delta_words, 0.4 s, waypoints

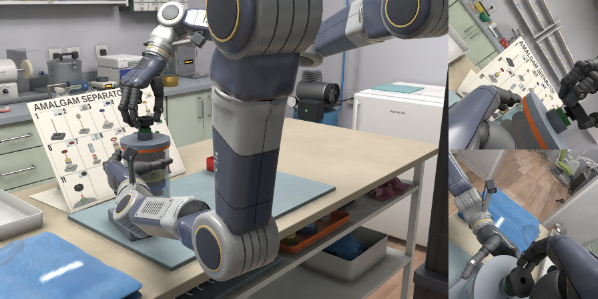R -174 252 1114, 1 100 0, -65 0 -76, 47, tips 15 16 125, 24 78 126, 7 78 126, -10 41 65, -22 39 59. L -183 336 1097, 39 -11 92, 92 0 -39, 96, tips 15 18 120, 21 -110 122, 4 -112 122, -12 -113 118, -28 -110 98. Base. Camera 515, 0 28 96, 100 0 0

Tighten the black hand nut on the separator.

R left 1 up 1 near 1 ccw 14 open 1t501500500i500500500m500501500r500499501l500500499 L left 1 near 1t500500499i500495498m500500500r499500500l500499500 B500500500
